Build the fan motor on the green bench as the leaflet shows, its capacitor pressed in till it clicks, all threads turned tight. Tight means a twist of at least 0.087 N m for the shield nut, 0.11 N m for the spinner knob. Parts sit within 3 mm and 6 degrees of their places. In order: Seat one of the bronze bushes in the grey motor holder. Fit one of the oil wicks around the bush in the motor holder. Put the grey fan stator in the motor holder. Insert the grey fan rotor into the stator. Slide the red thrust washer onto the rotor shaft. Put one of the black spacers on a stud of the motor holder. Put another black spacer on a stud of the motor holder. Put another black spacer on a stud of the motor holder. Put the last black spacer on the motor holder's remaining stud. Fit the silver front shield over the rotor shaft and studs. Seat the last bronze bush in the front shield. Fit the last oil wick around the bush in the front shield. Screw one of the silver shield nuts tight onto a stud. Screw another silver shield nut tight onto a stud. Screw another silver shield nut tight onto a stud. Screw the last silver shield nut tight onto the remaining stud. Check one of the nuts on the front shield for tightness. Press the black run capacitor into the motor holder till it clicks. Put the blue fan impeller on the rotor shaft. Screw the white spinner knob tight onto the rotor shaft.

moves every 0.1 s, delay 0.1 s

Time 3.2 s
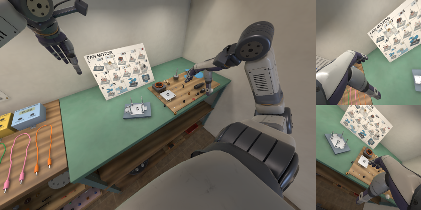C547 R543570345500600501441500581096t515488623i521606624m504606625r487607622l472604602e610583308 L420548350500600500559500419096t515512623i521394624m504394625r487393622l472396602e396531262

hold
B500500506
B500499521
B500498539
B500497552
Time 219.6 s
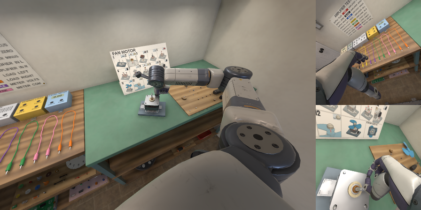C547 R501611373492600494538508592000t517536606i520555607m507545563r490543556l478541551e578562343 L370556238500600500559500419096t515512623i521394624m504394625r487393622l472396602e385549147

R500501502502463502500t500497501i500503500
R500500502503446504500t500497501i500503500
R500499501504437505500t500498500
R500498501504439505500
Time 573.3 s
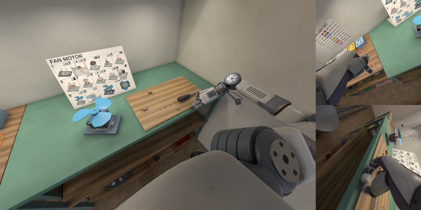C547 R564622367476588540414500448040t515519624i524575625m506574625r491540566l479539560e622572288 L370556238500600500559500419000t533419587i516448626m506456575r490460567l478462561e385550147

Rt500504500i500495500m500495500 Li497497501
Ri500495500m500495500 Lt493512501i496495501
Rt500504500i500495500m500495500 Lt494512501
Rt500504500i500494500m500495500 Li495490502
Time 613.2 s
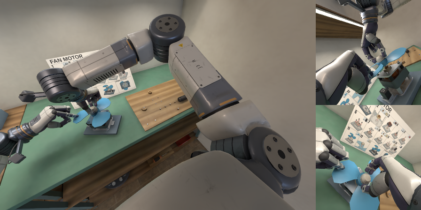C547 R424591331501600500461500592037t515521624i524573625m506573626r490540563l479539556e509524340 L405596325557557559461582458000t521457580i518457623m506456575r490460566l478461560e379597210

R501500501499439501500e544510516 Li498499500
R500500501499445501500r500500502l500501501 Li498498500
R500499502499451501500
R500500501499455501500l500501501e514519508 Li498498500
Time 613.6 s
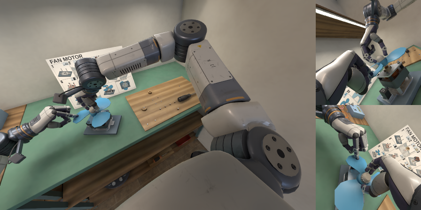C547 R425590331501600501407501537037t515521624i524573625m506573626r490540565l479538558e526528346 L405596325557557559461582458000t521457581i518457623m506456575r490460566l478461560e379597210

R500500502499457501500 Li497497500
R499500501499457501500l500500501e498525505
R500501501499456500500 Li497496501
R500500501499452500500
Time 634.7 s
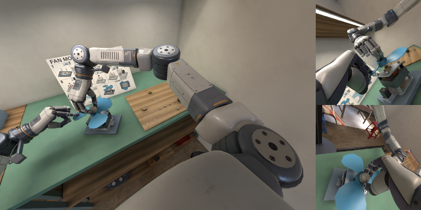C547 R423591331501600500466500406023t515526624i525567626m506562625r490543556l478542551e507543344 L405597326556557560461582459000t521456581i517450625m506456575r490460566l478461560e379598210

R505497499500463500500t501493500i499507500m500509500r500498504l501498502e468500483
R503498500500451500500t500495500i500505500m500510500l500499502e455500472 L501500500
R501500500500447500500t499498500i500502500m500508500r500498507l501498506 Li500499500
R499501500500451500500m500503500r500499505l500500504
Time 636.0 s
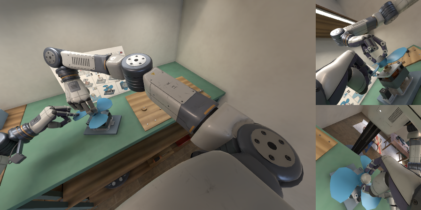C547 R424591331501600500552500415036t515521624i524573626m506572626r490540566l478540559e484545329 L405596325556557560461582458000t521456581i517450625m506456575r490460566l478461560e379597210

Li499496501
Rt500504501i500494500m500495500
R501500501500501501500
Rt500504500i500494500m500495500e503496503 Li500498500
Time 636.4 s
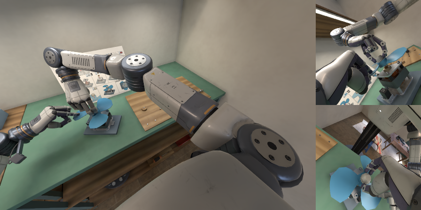C547 R424591331501600500552500415032t515523625i524570626m506570626r490540566l479539560e484545329 L405596325556557559461582458000t521456581i516448626m506456575r490460566l478461560e379597210

Rt500506500i500494500m500494500 Li500499500
R500500500t500506500i500494500m500494500
Rt500501500i500493500m500499500
R500501500500503500500t501509498i499496499m500496498l500500499
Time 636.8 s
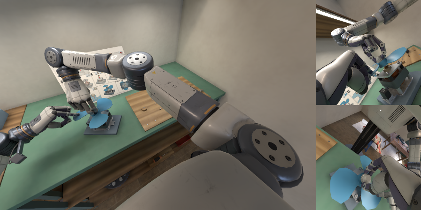C547 R425591331500600500551500414025t515525625i524564626m506566626r490540566l479539560e485544329 L405596325556557560461582458000t521456581i517450625m506456575r490460566l478461560e379597210

R499502500500507500500t502523492i498490496m500490495r500500497l500500498 L500502501
R499503500500512500500t504534487i497485494m499484493l501500497
R498503500500515500500t503527490i498487495m499487494r500500497
R498504499500518500500t504527490i498486495m499486494r500500497l501500497 L500502500
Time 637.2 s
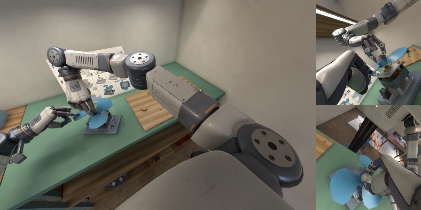C547 R425591331500600500542500409022t514528624i524564626m506566625r490540564l479539558e487544331 L405597326556557560461582458000t521456581i517449625m506456575r490460566l478461560e379598210

R497505500500518500500t505530488i497484494m500484493r500500497
R496506500500519500500t507534486i497483493m500483492r500500497l500500497e514501511 L500503500
R496506500500519500500t508535485m499482492r500500497e515500511
R496506500500519500500l500500498e517499511
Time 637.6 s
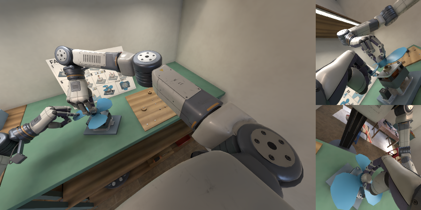C547 R424592331500600501520500402021t512528624i525562625m507566625r491540560l479539555e491545335 L405597326556557560461582459000t521456581i517449625m506456575r490460566l478461560e379598210

R495506500500519500500t509535485r500501497l500501498 L499503501
R495506501500519500500 L499504500i500499500
R495506501500520501500
R495506501500519501500
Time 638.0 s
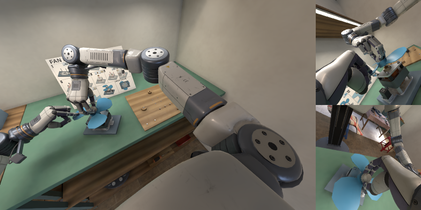C547 R424591331501600501497501400020t512529624i526563625m506566625r491540557l479540552e497543339 L405596326556557560461582459000t521456581i517448626m506456575r490460566l478461560e379598210

R495506501500518501500t510534485i495482493r499501499l500501499
R495505502500516500500
R495505502500514500500 Li500501499
R494505502500512500500t512534485i494481493r500502499l500501499
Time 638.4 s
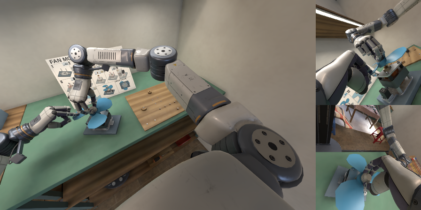C547 R424591331500600500476501403020t511529624i527563625m505566625r490541556l478541551e504543343 L405596326556557560461582459000t521456581i517448626m506456575r490460566l478461560e379598210

R494505502500511501500e509497504
R494505502500508501500 L499504501
R495505502500505500500 Li500501499
hold
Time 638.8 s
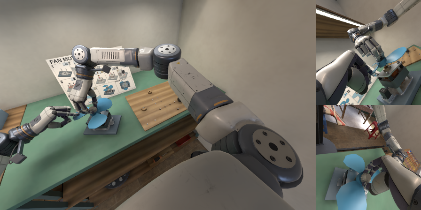C547 R423591331500600500466500406020t514529624i526564625m505564625r490543556l478542551e507543344 L405597326556557560461582459000t521456581i517448626m506456575r490460566l478461560e379598210

hold
Rt510534485i494479492 Li500502499
hold
hold
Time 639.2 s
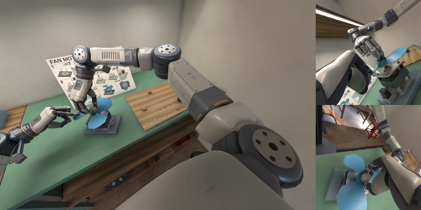C547 R423591332501600500465500406020t514529624i525564626m505564625r490543556l478542551e507543344 L405597326556557560461582459000t521456581i517448626m506456575r490460566l478461560e379598210

hold
hold
hold
Li500503499
hold
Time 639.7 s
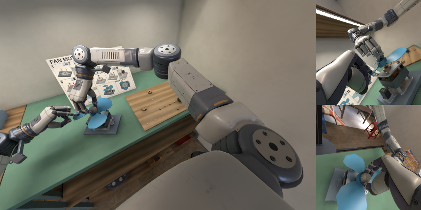C547 R423591331501600500465500406021t514529624i524565626m505564625r490543556l478542551e507543344 L405597326556557560461582459000t521456581i517449625m506456575r490460566l478461560e379598210

hold
hold
hold
hold
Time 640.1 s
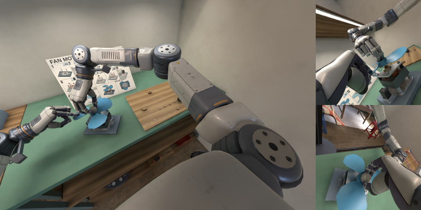C547 R423591331501600500465500406021t514529624i524565626m505564625r490543556l478542551e507543344 L405597326556557560461582459000t521456581i517449625m506456575r490460566l478461560e379598210

Li501504499
Rt511535485i497479492m500485493
Li501504498
Li501506497
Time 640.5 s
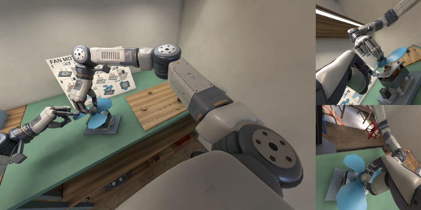C547 R423591331501600500465500406021t514529624i524565626m505564625r490543556l478542551e507543344 L405597326556557560461582459000t521456581i517448626m506456575r490460566l478461560e379598210

Ri496477491 Li501505498
Li501508497
hold
Li501509497
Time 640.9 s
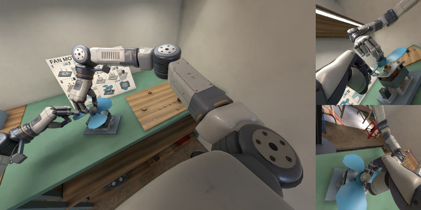C547 R423591332500600500465500406020t515529624i526564626m505563625r490543556l478542551e507543344 L405597326556557560461582459000t521456581i517447625m506456575r490460566l478461560e379598210

Li502510497
hold
Li502510497
Li501510496
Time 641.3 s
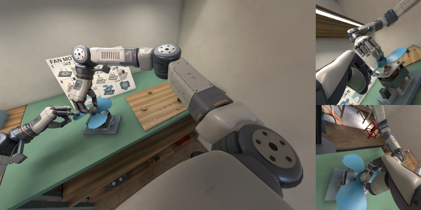C547 R423591332500600500465500406020t515529624i526564626m505563625r490543556l478542551e507543344 L405597326556557560461582459000t521456581i517449626m506456575r490460566l478461560e379598210

Ri494476490m500486494 Li501509497
Li502511496
Li502510496
Ri496477491 Li502511496
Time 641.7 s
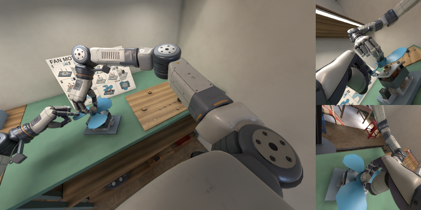C547 R423591331500600500465500406020t515529624i525565626m505563625r490543556l478542551e507543344 L405596326556557560461582459000t521456581i517449625m506456575r490460566l478461560e379598210

Li501511496
hold
Ri494476490 Li502512495
hold
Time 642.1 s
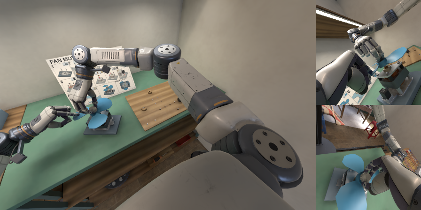C547 R423591332500600500465500406020t516529624i526564626m505563625r490543556l478542551e507543344 L405596326556557560461582459000t521456581i517451625m506456575r490460566l478461560e379598210

hold
Ri497477491 Li502512495
Li502511496
hold
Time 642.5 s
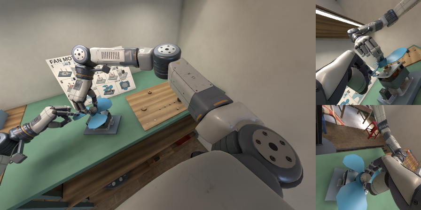C547 R423591331500600500465500406021t515528624i523565626m505563625r490543556l478542551e507543344 L405596326556557560461582459000t521456581i517451625m506456575r490460566l478461560e379598210

Rt508530488i496480492m500488495 Li502513495
R497503502t503513496i498492497m500495498 L499504500
R497501502501499500500t500499500i499501500m500501500
R500499501501490500500t500497500i500503500m500503500 L498503500
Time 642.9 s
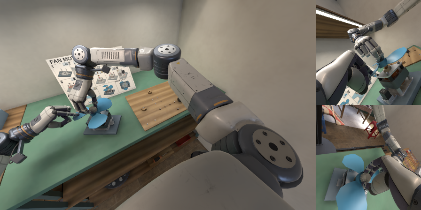C547 R423591331500600500465500406021t515528624i524565625m505563625r490543556l478542551e507543344 L405596326556557560461582459000t521456581i517452625m506456575r490460566l478461560e379598210

R503497500500478501500t500495500i499504500m500504500
R504497499500463500500t500492500i499506500m500508500r500499504l500499503 L498502500
R502498500500451500500t500495500i499505500m501508500e455502473 L498501500
R500500500500447500500i500503500m501507500r500498507l501498506
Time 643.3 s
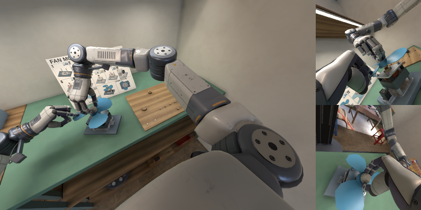C547 R424590331500600500488500401031t515523624i524570626m505569625r490543556l478541551e502544342 L405596326557557560461582459000t521456580i517454624m506456575r490460566l478461560e379597210

R499502500500450499500m501501500l500499503
R499502499500466499500i500499500m500498500r500500504
Rr500500502l500500502
Rr500500502
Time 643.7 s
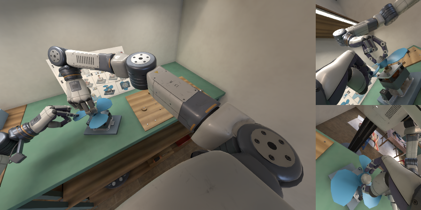C547 R425591331500600500548500412038t515520624i524573626m506574625r490541563l478540556e486545330 L405596326557557560461582459000t521456580i518455623m506456575r490460566l478461560e379597210

hold
Rr500500502l500500502 Li501507497
Rt500501501r500499501
hold
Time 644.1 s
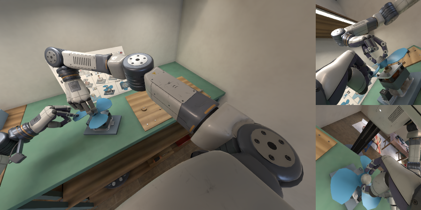C547 R425591331500600500551500414037t515520624i524572626m506573625r490541565l478540558e485545329 L405596326557557560461582459000t521456581i518456623m506456575r490460566l478461560e379597210

R499501501t500501500l501499501 Li501506497
hold
R499501501500499500500
Li501505498
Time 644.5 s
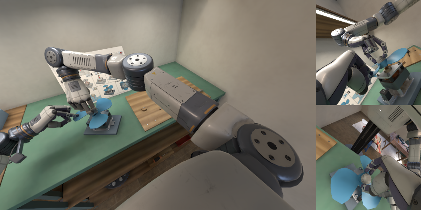C547 R424591331500600500551500414036t515522624i524572626m506573625r490540566l479539560e485545329 L405596326557557560461582459000t521457580i518456623m506456575r490460566l478461560e379597210

hold
Li501504498
hold
Li500503498
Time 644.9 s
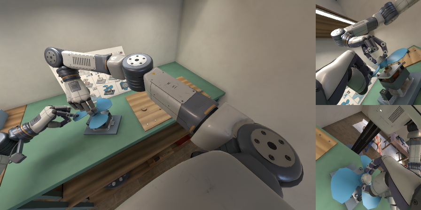C547 R424591332500600500552500414036t515522624i524572626m506573625r490540566l479539560e484545329 L405596326557557560461582459000t521457581i518456623m506456575r490460566l478461560e379597210

Li500503499
Li500502499
Rt500502500i500497500m500498500 Li500501499
Rt500504500i500494500m500495500 Li500501499
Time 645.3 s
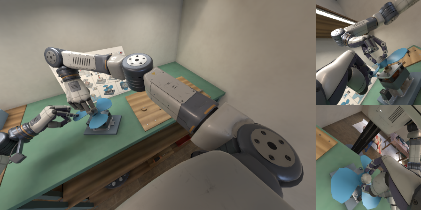C547 R424591331500600500552500414036t515522624i524572626m506573625r490540566l479539560e484545329 L405596326556557560461582459000t521457581i518455624m506456575r490460566l478461560e379597210

R499501499i500494500 L499503500i500500499
Rt500504500i500494500m500495500 Li500499500
R499501500500501500500t500504500i500494500m500495500 L499504500
Rt500499500i500499500m500495500 L500504500i499498500
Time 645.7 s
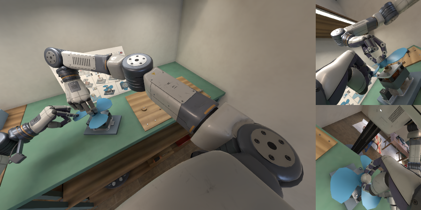C547 R424591331500600500552500414027t515525624i524566626m506568625r490540566l479539560e484545329 L405596326556557560461582459000t521457581i518454624m506456575r490460566l478461560e379597210

Rt500502499i500497499m500499499 L500505500i499498500
R500501500500503500500t501517496i498490497m500493497r500501498l500501498 L500505501i499497500
R500501501500507500500t503530490i498484495m499487494r500500497l501500497e506496505 L500506501i499497501
R500500501500512500500t504535486i497481493m499484493 Li499496501
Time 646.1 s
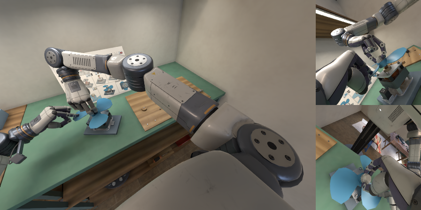C547 R424591331500600500550500414024t515526624i524564626m506566625r490540566l479539559e485545330 L405597326556557560461582459000t521456581i517452624m506456575r490460566l478461560e379598210

R499500500500516500500m499484493r500500497l501500497
R499500500500518500500t504534486i496481493m500482492r500500497
R499500500499518500500l500500497
R499500500500517500500r500500497l500500498 Li500500499
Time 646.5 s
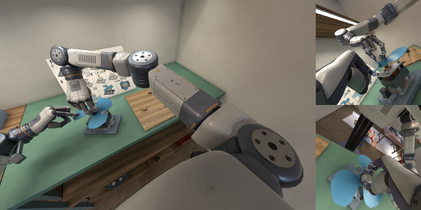C547 R425591331500600501534500406021t514528624i524563625m506566625r490540562l479539556e489544333 L405596325556557560461582459000t521456581i517449625m506456575r490460566l478461560e379598210

R498500500500516500500 Li500500499
R498500500500514501500t509535485i497483493r500501497l500501498
R497500500500513501500 Li500500499
R497500500500511501500t512535485m498480491l500501498
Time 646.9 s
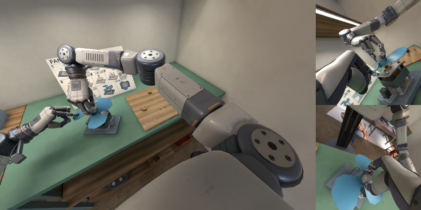C547 R425591331501600500514500401021t510528624i524562625m507566625r491540559l479539553e495544337 L405596326556557560461582459000t521456581i517450625m506456575r490460566l478461560e379598210

R497500500500509500500t513535485r499501499
R497500500500506500500
R498500500500504500500
Rt515534485r500501499l500501499
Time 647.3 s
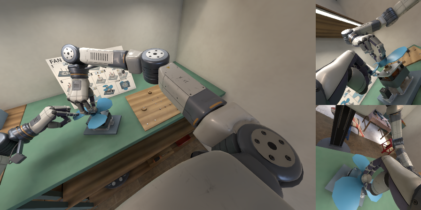C547 R425591331501600500503500400020t509529623i525561625m506566625r490541557l479540552e498544339 L405596326556557560461582459000t521456581i517449625m506456575r490460566l478461560e379598210

hold
hold
hold
Rt516535485i495482493r500501499
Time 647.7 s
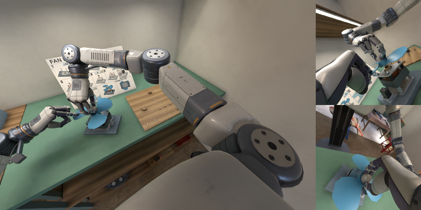C547 R425591331501600500502500400020t510529623i525561625m506566625r490542556l478541551e498544339 L405596326556557560461582459000t521456581i517449625m506456575r490460566l478461560e379598210

Li500501499
Li500501499
Li500501499
Li500501499
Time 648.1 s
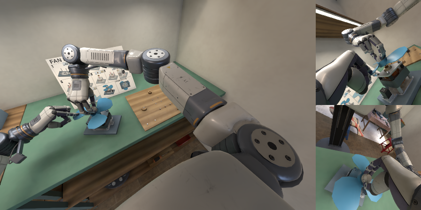C547 R425591331501600500502500400021t511528624i524562625m506566625r490543556l478541551e498544339 L405596326556557560461582459000t521456581i517449625m506456575r490460566l478461560e379598210

Rt516535484 Li500501499
Li500501499
Li500501499
Li500501499
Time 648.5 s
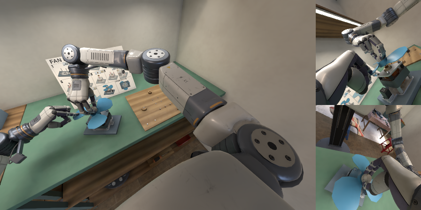C547 R425591331501600500503500400021t515528624i523562625m506566625r490543556l478541551e498544339 L405596326556557560461582459000t521456581i517449625m506456575r490460566l478461560e379598210

Rt502531486
Rt491511496i499488495m500487494
Rt491509497i499485494m500486494
R497499506t491510496i499484494 Li500499500
